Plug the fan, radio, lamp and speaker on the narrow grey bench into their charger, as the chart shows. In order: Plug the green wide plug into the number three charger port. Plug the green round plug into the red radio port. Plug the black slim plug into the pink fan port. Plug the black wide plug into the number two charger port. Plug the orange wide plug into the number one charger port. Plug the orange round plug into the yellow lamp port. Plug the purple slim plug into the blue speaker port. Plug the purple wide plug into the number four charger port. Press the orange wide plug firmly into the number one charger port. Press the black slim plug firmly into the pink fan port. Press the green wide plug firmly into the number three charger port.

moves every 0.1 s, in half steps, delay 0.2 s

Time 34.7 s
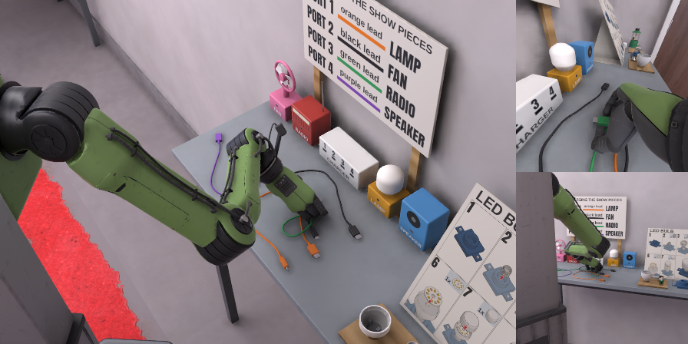C548 R512785477542588523552498415015t517526606i517568608m506544574r490540568e468728417

hold
Rr500500499
Rt499498502
R500490497499500499500r499500499
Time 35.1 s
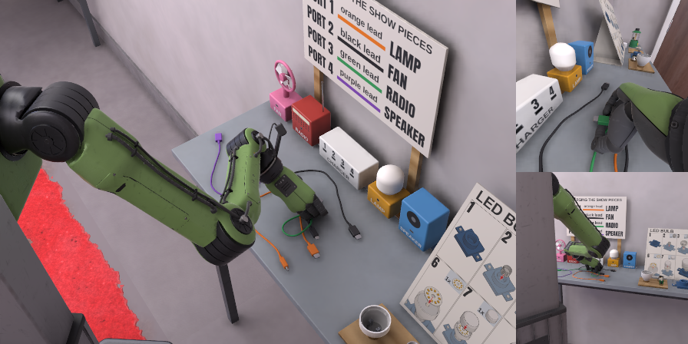C548 R512785477541588523552498415015t517525606i517568608m506544574r490540568e468728417

R497476495498500496500
R495458493497500492500t499500500r500500499
R493444493497502492500t500502499
R491446495497502492500
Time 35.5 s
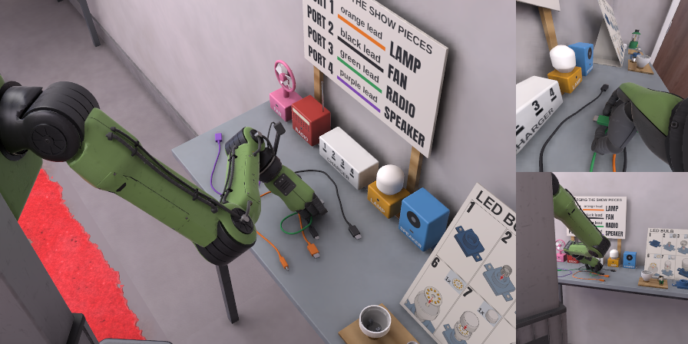C548 R512782476543587523552496415017t517524608i517568608m506544575r489540567e470726416

R491460495497500495500t501502499
R497478497498500496500
R499492499
R500498500
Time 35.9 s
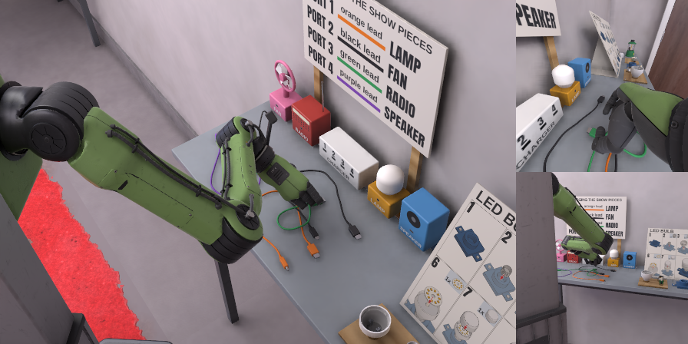C548 R510772475548585520552491415015t517526607i517568608m506544575r490541566e472724415

hold
hold
R500500500
R499496499
